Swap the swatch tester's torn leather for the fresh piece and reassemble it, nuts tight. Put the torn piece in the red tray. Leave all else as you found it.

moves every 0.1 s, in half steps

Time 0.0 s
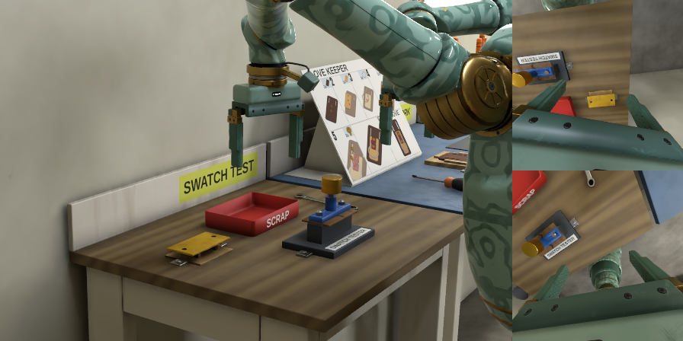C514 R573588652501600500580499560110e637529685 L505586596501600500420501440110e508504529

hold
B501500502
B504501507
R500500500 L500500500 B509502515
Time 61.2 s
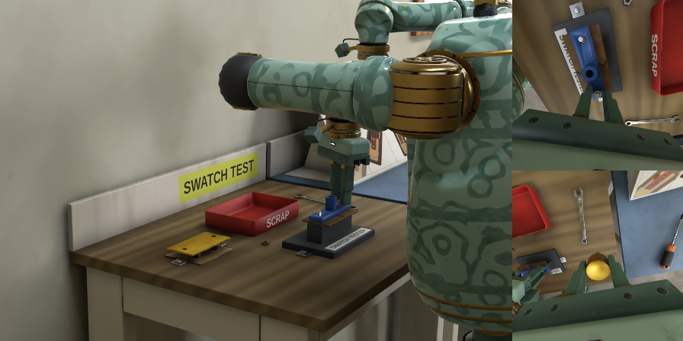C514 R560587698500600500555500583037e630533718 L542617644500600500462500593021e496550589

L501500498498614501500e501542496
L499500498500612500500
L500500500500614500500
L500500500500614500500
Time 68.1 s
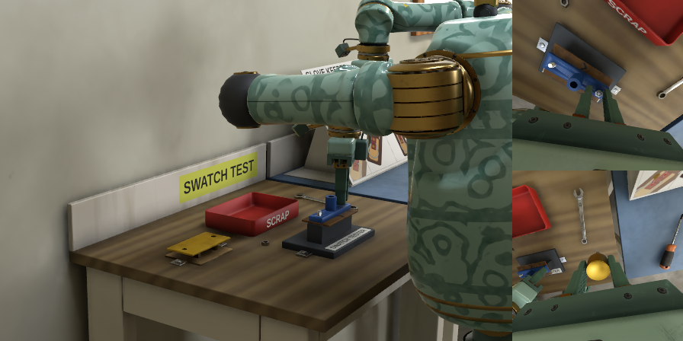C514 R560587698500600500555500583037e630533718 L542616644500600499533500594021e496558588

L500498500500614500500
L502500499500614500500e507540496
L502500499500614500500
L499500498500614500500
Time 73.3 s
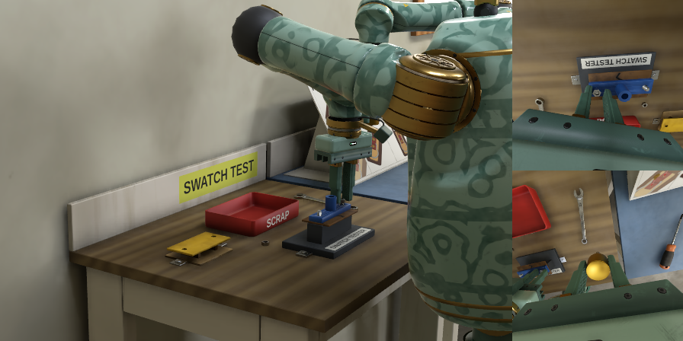C514 R560587698500600500555500583037e630533718 L542616644500600499417500445021e500533592

L499500498500614500500
L500498500500614500500e485546492
L502498499500614500500
L501500498499614502500
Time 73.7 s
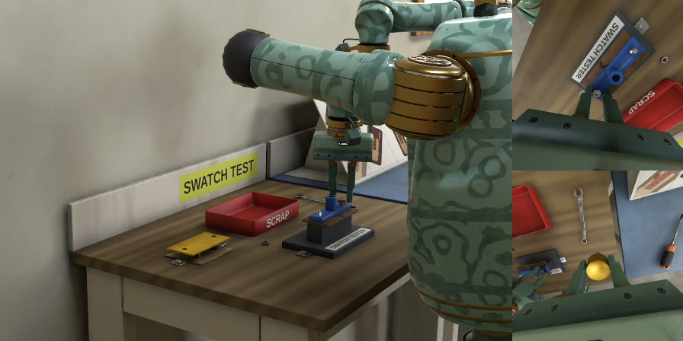C514 R560587698500600500555500583037e630533718 L542616644501600500403501524021e497542590

L499500498499614502500
L499500498500614500500
L500500500500614500500
L502500499500614500500e499542496
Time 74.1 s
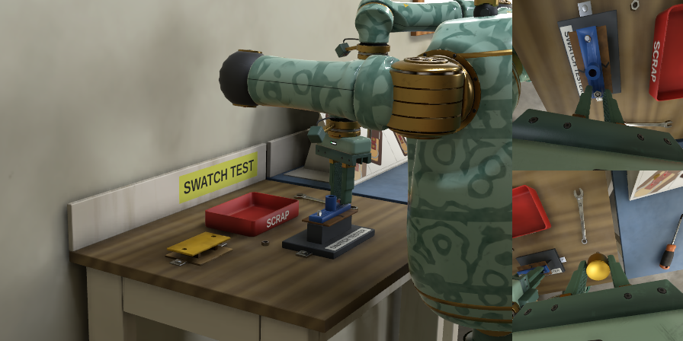C514 R560587698500600500555500583037e630533718 L542616644500600500453500588021e496550589

L502500499498614501500
L501500498498612501500
L501500498500614500500
L499500498500614500500e502542493
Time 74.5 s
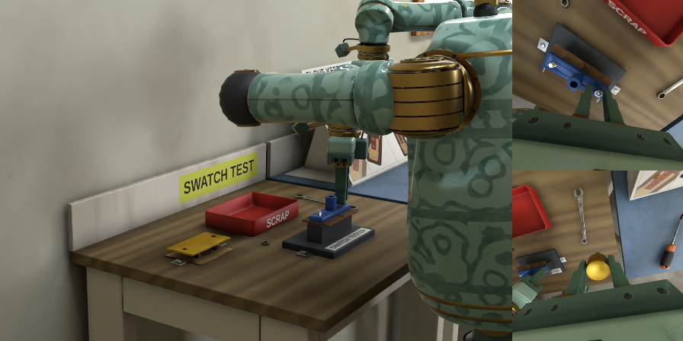C514 R560587698500600500555500583037e630533718 L542616644500600499533501594021e496558589

L499500498500614500500
L500500500500614500500
L502500499500614500500
L501500498500614500500e510540497
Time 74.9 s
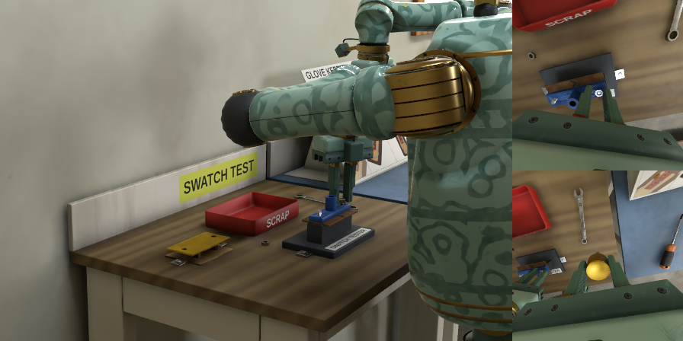C514 R560587698500600500555500583037e630533718 L542616644500600499592500539021e497566588

L501498498500614500500
L499500498500612500500
L500500500500596500500
L502500499500572500500e512526499
